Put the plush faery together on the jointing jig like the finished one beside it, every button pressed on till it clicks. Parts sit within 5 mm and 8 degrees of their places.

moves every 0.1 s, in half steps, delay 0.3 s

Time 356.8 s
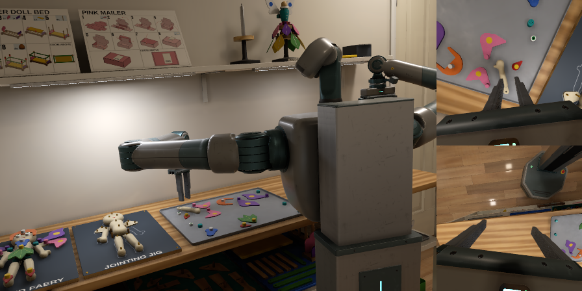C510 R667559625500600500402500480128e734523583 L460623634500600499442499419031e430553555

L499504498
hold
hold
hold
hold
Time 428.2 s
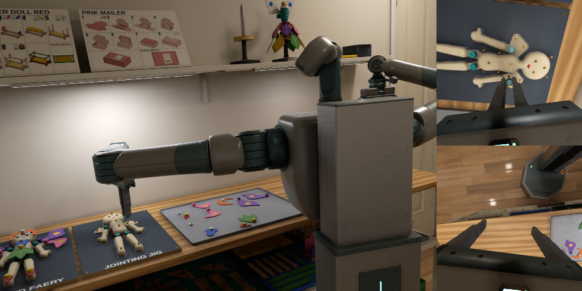C510 R667559625500600500402500480128e734523583 L401625601500600500436500577018e419553518

L502512499
L502512499
L502512499
L502510499
L502508499
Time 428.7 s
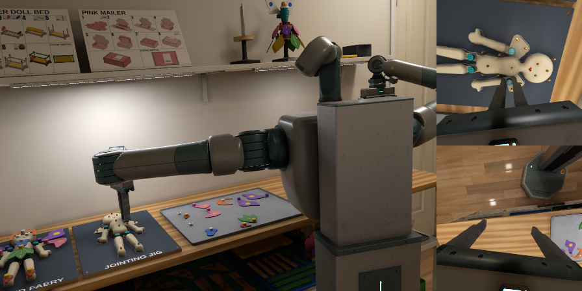C510 R667559625500600500402500480128e734523583 L400629600500600500436500577018e419554518

L502506499
hold
hold
L501500497
hold
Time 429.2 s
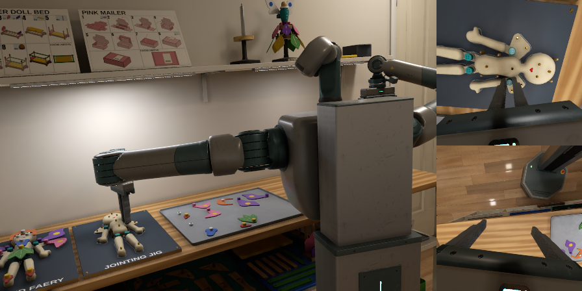C510 R667559625500600500402500480128e734523583 L401631601500600500436500577018e419554518

hold
L501500497500500500510
L501500497500500500505
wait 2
L502494499
L502486499
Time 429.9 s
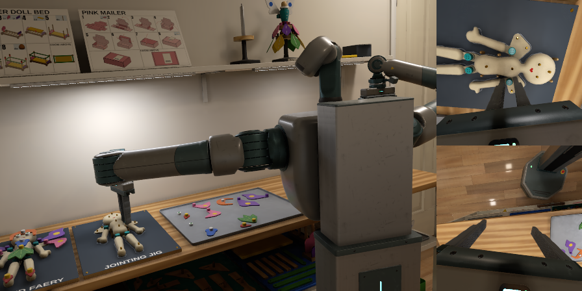C510 R667559625500600500402500480128e734523583 L401631600500600500436500577023e419554518

L502482499
L503482501
hold
hold
L502498499
L502498499500500500477
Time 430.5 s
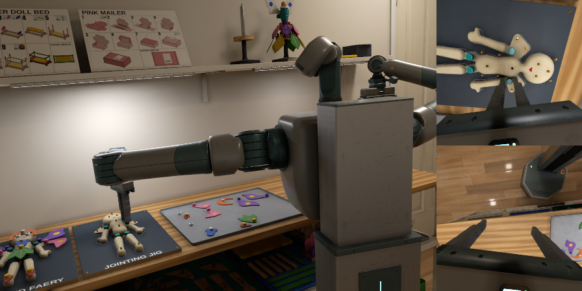C510 R667559625500600500402500480128e734523583 L401629600500600500436500577023e419554518

hold
hold
hold
L501500497
L501506497
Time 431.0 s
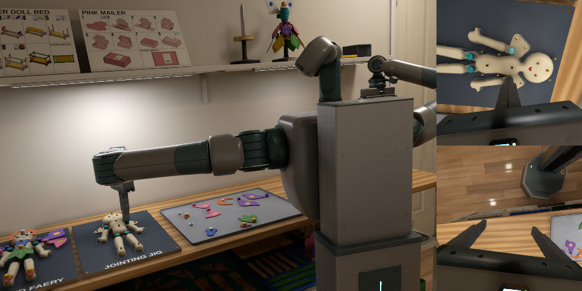C510 R667559625500600500402500480128e734523583 L401629601500600500436500577000e419554518

L501512497
L502518499
L502522499
L502526499
L502530499
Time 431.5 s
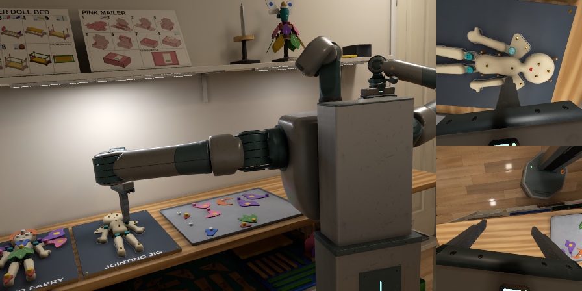C510 R667559624500600500402500480128e734523583 L401630601500600500436500577000e419554518

hold
hold
hold
L502510499
L503490501
L519462507
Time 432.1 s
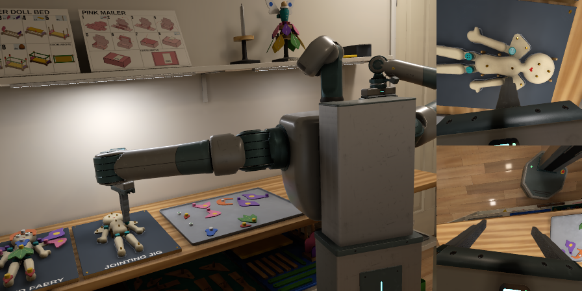C510 R667559624500600500402500480128e734523583 L401630600500600501436499577000e419554518

L541436519500498500500
L578436533501492502500
L614458548500486500526e504492540
L637482561500484500500e508498557
L645496566500482500500
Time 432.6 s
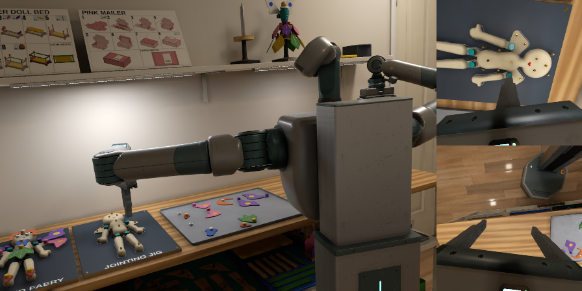C510 R666559625500600500402500480128e734523583 L405624603500600500436500576000e419554519

L646498567500482500500
L647498565501482497500
L648498564501482497500
L648498564499482498500e532512601
L648498566500482500500e539510608
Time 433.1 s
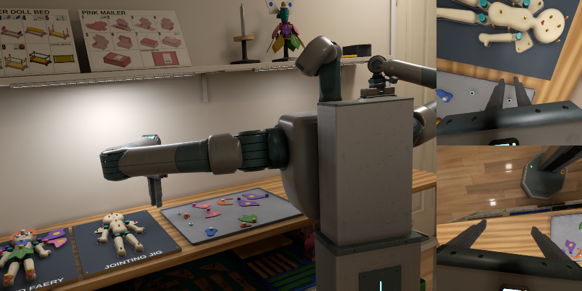C510 R667559625500600500402500480128e734523583 L433621616499600500427499568026e421553530

L646498568500482500500e546506611
L648498566502484499500
L648498566502484499500
L647498565502482499500
L647498565501482497500
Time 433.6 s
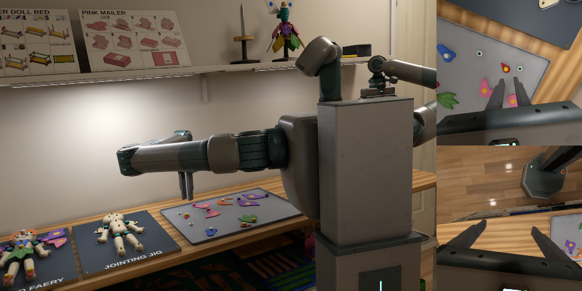C510 R667559625500600500402500480128e734523583 L468621632499600500417500556026e430556555

L645498566501482497500e583504610
L645498566500482500500
L645498566500482500500
L647498565500482500500
L647498565502482499500
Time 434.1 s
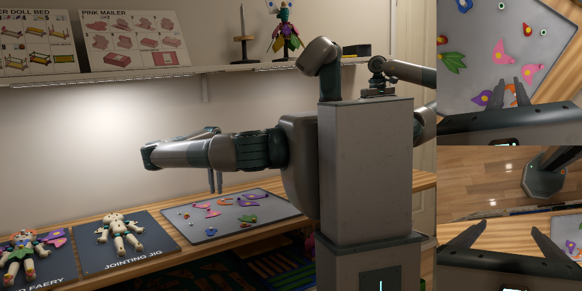C510 R667559625500600500402500480128e734523583 L500621646500600500411500545026e447558579

L645498566502482499500
L645498566502484499500e631496585
L644500564502484499500
L633512559503484501500
L615526549503486501500
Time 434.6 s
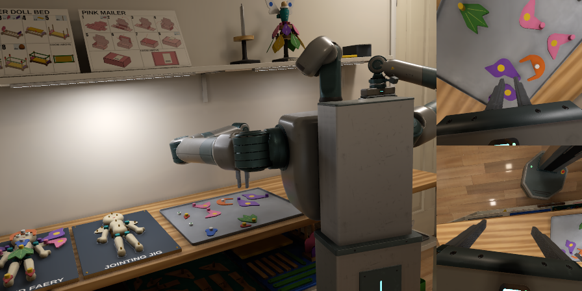C510 R667559625500600500402500480128e734523583 L531621660500600499405500533026e472559600

L576542532
L537550517
L509538503
L500520500
hold
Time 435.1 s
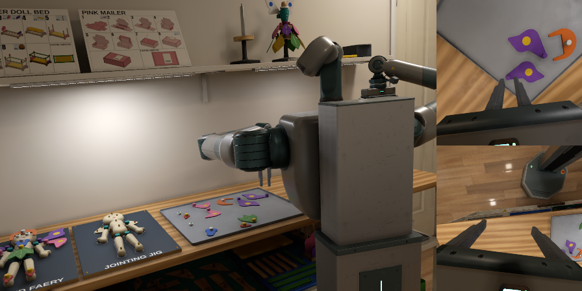C510 R667559625500600500402500480128e734523583 L553627670499600499403499524026e494561609

hold
hold
hold
hold
hold
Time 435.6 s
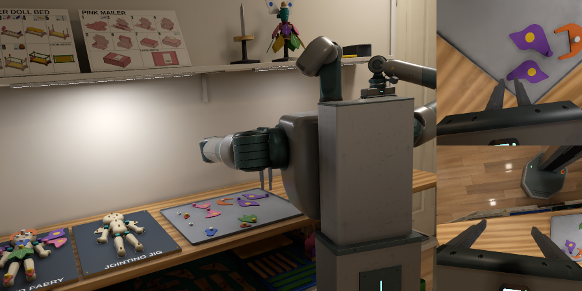C510 R667559625500600500402500480128e734523583 L553630670499600500403500525026e494563609

hold
L498498497
L495498496
hold
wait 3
L498512497
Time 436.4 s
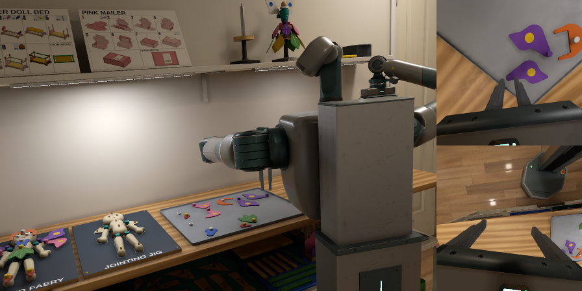C510 R667559625500600500402500480128e734523583 L553630670500600500403500525026e494563609

L500526496
L497538495
L498538497
L498528497
hold
hold
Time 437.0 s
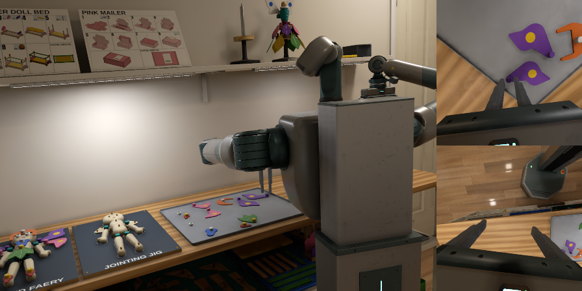C510 R667559625500600500402500480128e734523583 L553633670500600500403500525026e494565608

L499498498500500500497
L499498498499500498496
hold
L499498498502500499497
hold
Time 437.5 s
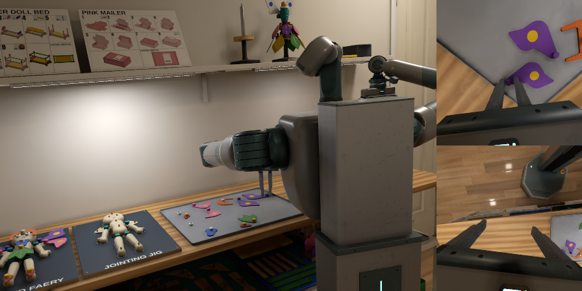C510 R667559625500600500402500480128e734523583 L553637670500600500403500525022e494568608

L499498498500500500497
hold
L501496497500500500497
hold
hold
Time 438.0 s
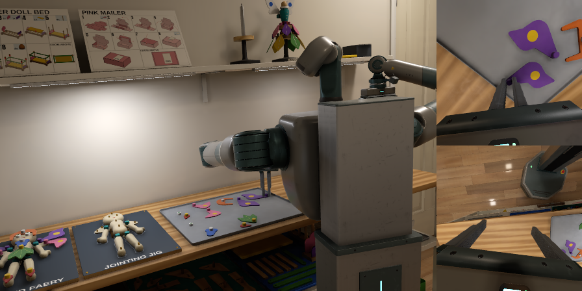C510 R667559625500600500402500480128e734523583 L553637670500600500403500525016e494568608

L498498497500500500496
L498498497500500500509
hold
hold
L499498498
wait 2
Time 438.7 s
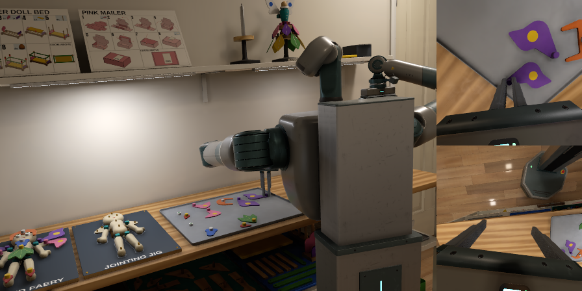C510 R667559625500600500402500480128e734523583 L553637670500600500403500525015e494568608

L499478498e502484503
L496454498e498472504
L488420493e489454505
L474402486e472450497
L437416472e439458482
L395446456e404476462
L367474445e384492446
L355488441e378502433
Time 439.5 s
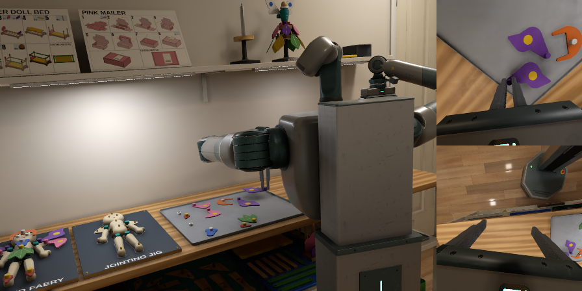C510 R667559625500600500402500480128e734523583 L551626669500600500403500525015e491561608

L354496440e380500425
L353500438
L353500438
L353498438498498501497
L354498440500498500496
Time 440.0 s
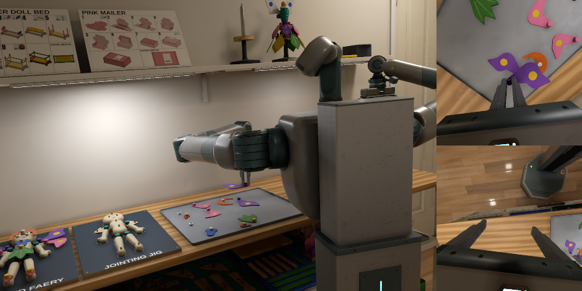C510 R667559625500600500402500480128e734523583 L525619659500600501403500524015e467558596

L354498440500500500509
L354498440e422492405
L354500440498500501497e430488407
L354500440498500501509
L354498440
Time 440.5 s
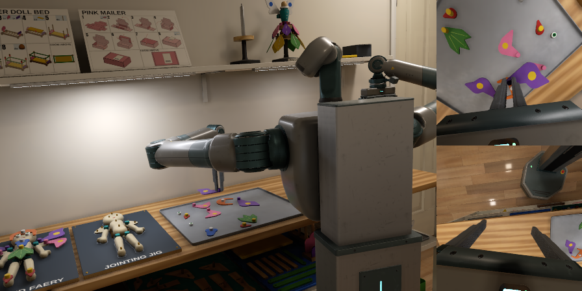C510 R667559625500600500402500480128e734523583 L494619647500600501403500524014e445558577

L354498440
L354498440
L354500440
L354498440e467486416
L355498441
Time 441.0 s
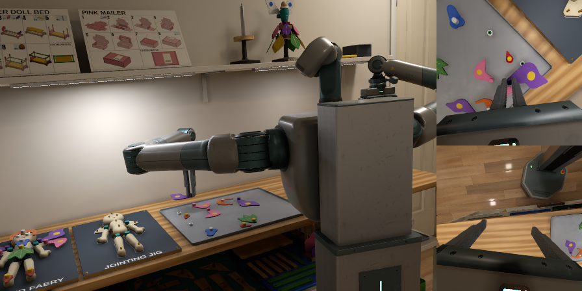C510 R667559625500600500402500480128e734523583 L462619635500600500403500524014e431556556

L354496440
L356498439
L356498439501498502500
L357498440
L355498441
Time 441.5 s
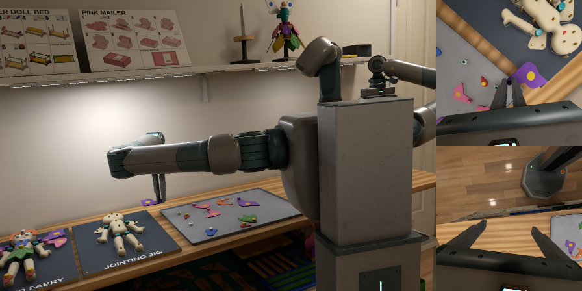C510 R667559625500600500402500480128e734523583 L431620623501600500403501524013e423554538

L355498441e496494479
L357500440e498494489
L363504443e499496503
L378512448e502500511
L414524463
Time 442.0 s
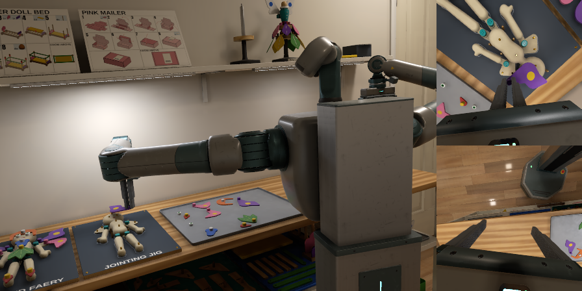C510 R667559625500600500402500480128e734523583 L399620610501600500403501524013e421553528

L451534479499500503500
L480530491
hold
hold
hold
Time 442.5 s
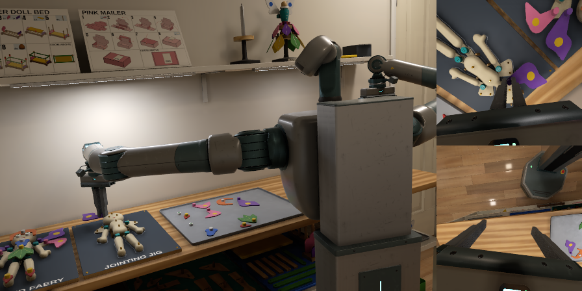C510 R667559625500600500402500480128e734522583 L376624601501600500403501524013e421554528

L502498499
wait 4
L504496500
L507496500
hold
hold
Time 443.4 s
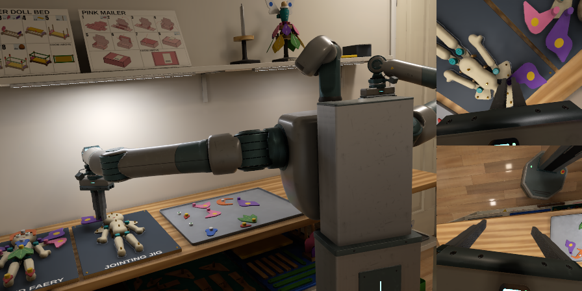C510 R667559625500600500402500480128e734522583 L375626601500600500403500524013e421554529

hold
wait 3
L499502491
L496508483
L497512481
L499514484
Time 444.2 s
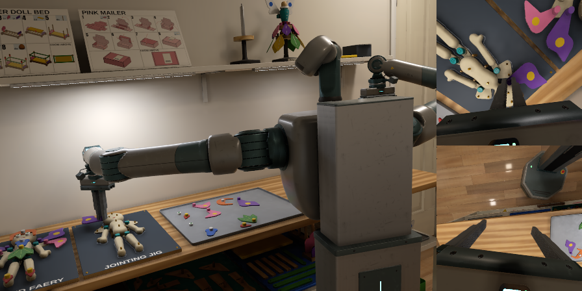C510 R667559625500600500402500480128e734522583 L376626601500600500403500524013e421554529

L501516490
L500516496
L501514497
L502510499
L502510499
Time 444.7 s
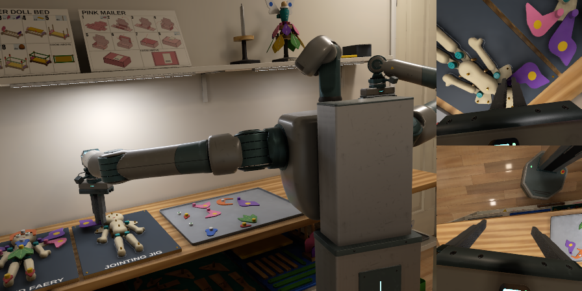C510 R667559624500600500402500480128e734522583 L375629598500600500403500524014e421555526

L502508499500500500509
L502508499
L502508499
hold
hold
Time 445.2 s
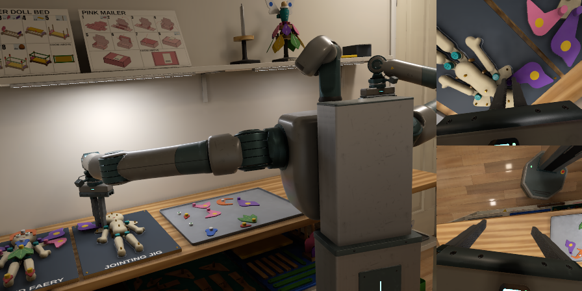C510 R667559625500600500402500480128e734522583 L375632598500600500403500523015e421556527

hold
L502498499500500500509
hold
hold
L500498500500500500490
L498498501
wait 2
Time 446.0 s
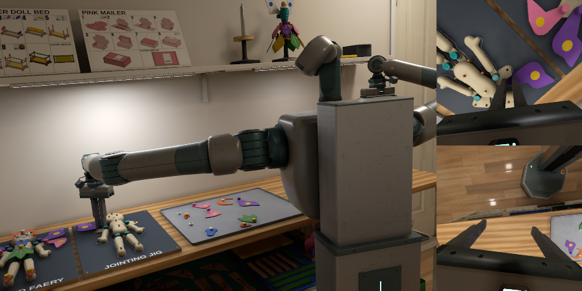C510 R667559625500600500402500480128e734522583 L375633598500600500403500523016e421557527

L500502500
L501506497
L501512497
L501516497
L501518497
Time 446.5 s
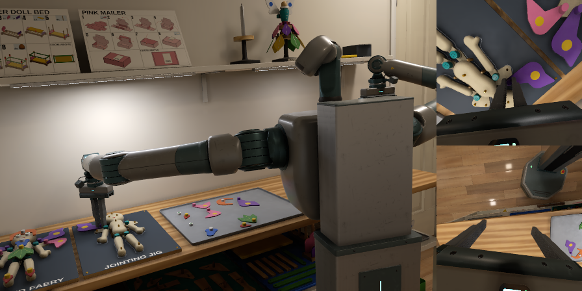C510 R667559625500600500402500480128e734522583 L375633599500600500403501523015e421557528

L501520497
L499520498
hold
hold
L499510498
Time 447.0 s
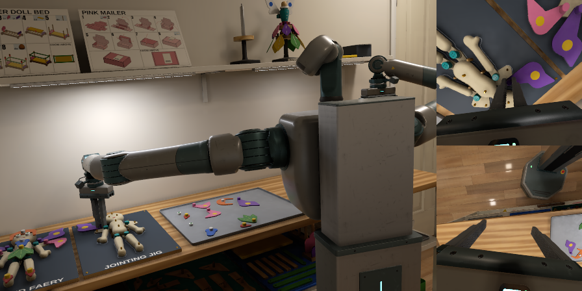C510 R667559624500600500402500480128e734522583 L375633599500600500403500523015e421557528

L499500498
L499498498
L499498498500500500510
L501498497500500500508
hold
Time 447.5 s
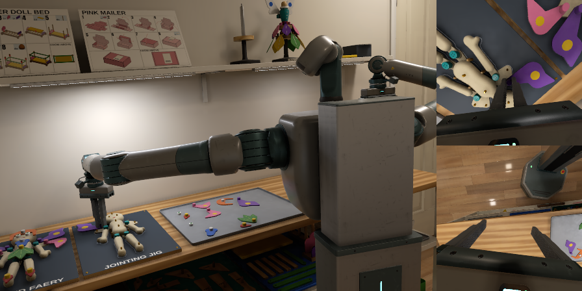C510 R667559625500600500402500480128e734523583 L375633599500600500403500524015e421557528

hold
hold
L502498499
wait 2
L502484499
L504468500
L514442503501502502500
L531426511500504500500
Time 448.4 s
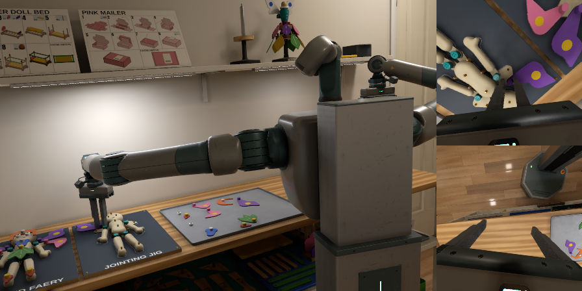C510 R667559625500600500402500480128e734522583 L375633599500600500403500524023e421557528

L569436529500512500500
L604458547500520500503e498482501
L629480560500528500500e501490509
L638492563500530500500
L643496562499530498500
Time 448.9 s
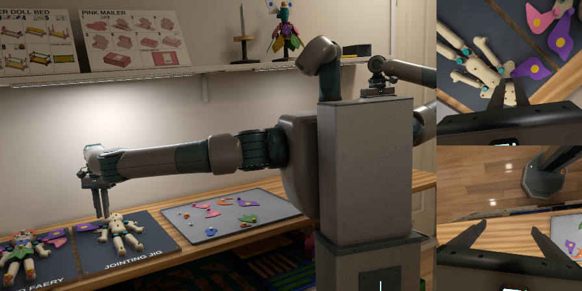C510 R667559624500600500402500480128e734522583 L379623601500600500403500526023e421554526

L643498562501530497500
L643498562501530497500
L643498562501530497500
L643498563500530500500
L641498564500530500500e524508577
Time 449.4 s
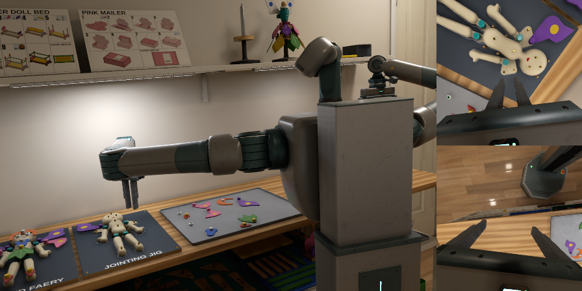C510 R667559625500600500402500480128e734523583 L408621614499600500411500546026e421553530

L641498564500530500500e528506580
L641498564501530497500e533504588
L643498563501530497500
L640498562501530497500
L640498562500530500500
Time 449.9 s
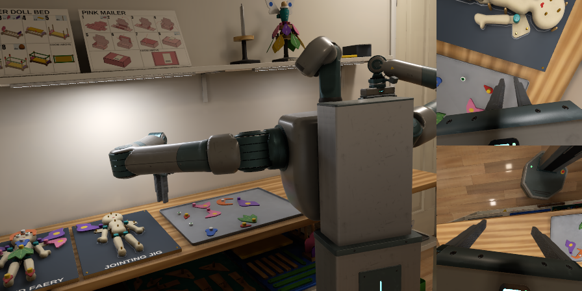C510 R667559625500600500402500480128e734523583 L438621628499600500423499564026e425555543

L640498562500530500500
L641498564500530500500e564506599
L641498564502530499500e571504599
L640498562502530499500e580502601
L640498562502530499500e586502599
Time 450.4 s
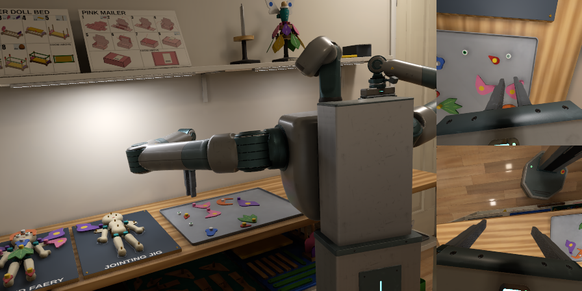C510 R667559625500600500402500480128e734523583 L468621641500600500440500580026e435557563

L640498562500530500500e593504597
L637500561500530500500e597500592
L625510557502526499500
L607528548502522499500
L569542529
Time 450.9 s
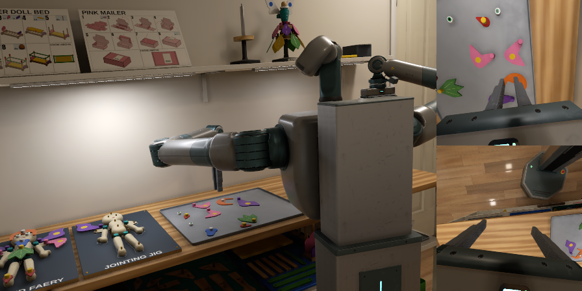C510 R667559625500600500402500480128e734523583 L498621655500600500459500591026e452557584

L535548513
L508536502
hold
hold
L499500498
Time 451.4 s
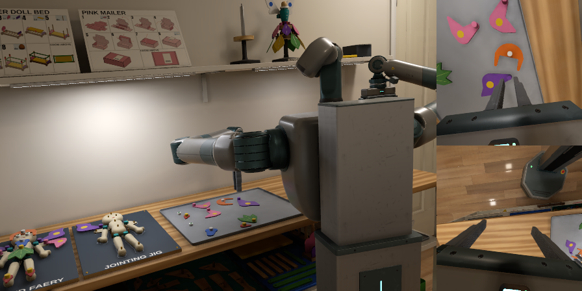C510 R667559625500600500402500480128e734523583 L519627664500600499472501596026e467561596

hold
hold
hold
hold
hold
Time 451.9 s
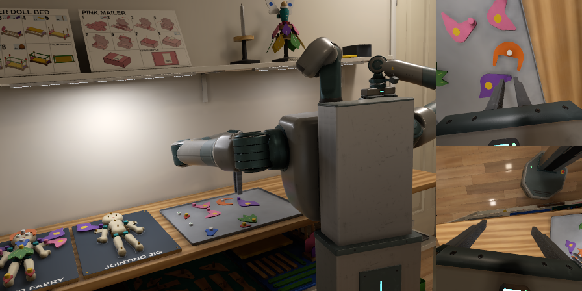C510 R667559625500600500402500480128e734523583 L519629664500600500472500596026e468562596

L498498497
L495500496
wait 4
L498512497
L498526497
L498538497
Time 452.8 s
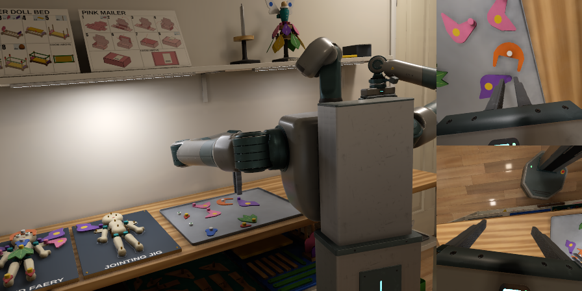C510 R667559625500600500402500480128e734523583 L519630664500600500472500596026e467562596

L499538498
L501526497
hold
hold
L498500497500502500497
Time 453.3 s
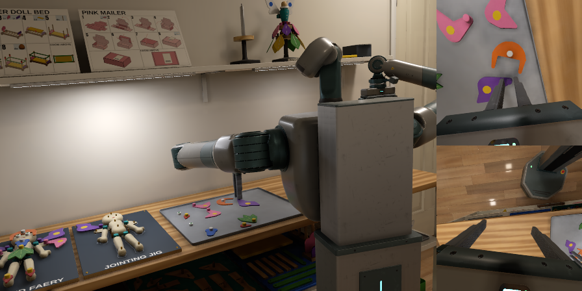C510 R667559625500600500402500480128e734523583 L519636664500600500472500596026e467565596

L496500498500500500496
hold
L499498498500500500497
hold
L501496497500500500497
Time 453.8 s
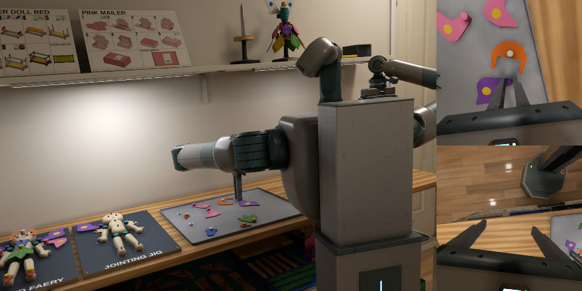C510 R667559625500600500402500480128e734523583 L518637664500600500472500596022e468566595

L499498498
L499498498502500499497
hold
hold
L499498498500500500496
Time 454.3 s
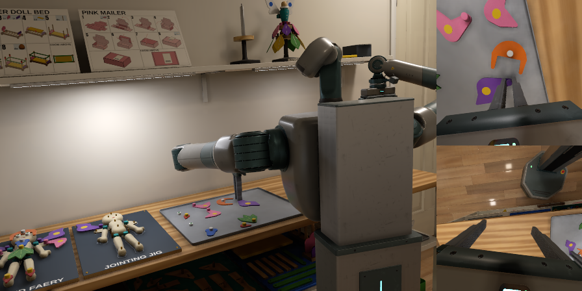C510 R667559625500600500402500480128e734523583 L519637664500600500472500596016e468566596

L499498498500500500509
hold
L499498498500500500497
L498498497500500500509
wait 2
L499498498
hold
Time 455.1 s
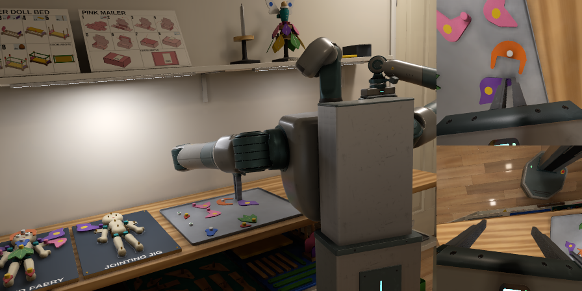C510 R667559625500600500402500480128e734523583 L519637664500600500473500596014e468566595

hold
L499478498
L498456497
L491424494
L478406488500496500500e483448496
L441416471500476500500e454452473
L402442456500454500500
L374472441500438500500
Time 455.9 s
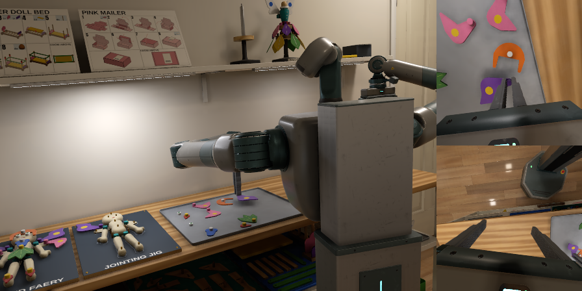C510 R667559625500600500402500480128e734523583 L518629664500600500472500596014e467563595

L362488437499430498500
L359496436497428499500
L359498436497428499500
L360498438498428501500e428492411
L361500435500430500500
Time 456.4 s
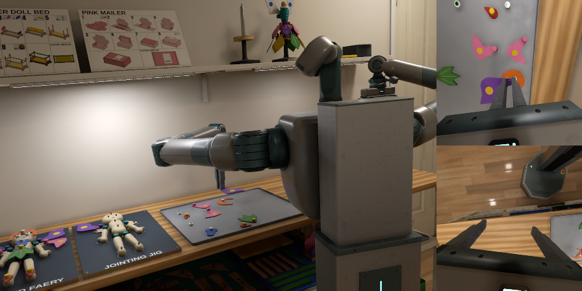C510 R667559625500600500402500480128e734523583 L496619654500600501439500579014e451557584

L361498435500430500500
L361498435500430500500
L359498436498428501500
L359500436498428501500
L360498438498428501500
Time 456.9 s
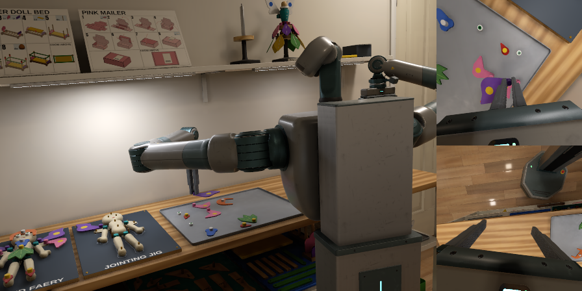C510 R667559625500600500402500480128e734523583 L465619641501600500407500537014e435557564

L361498435501428502500e468488421
L361498435501428502500
L361498435501430502500
L362498437500430500500
L363500439498430501500
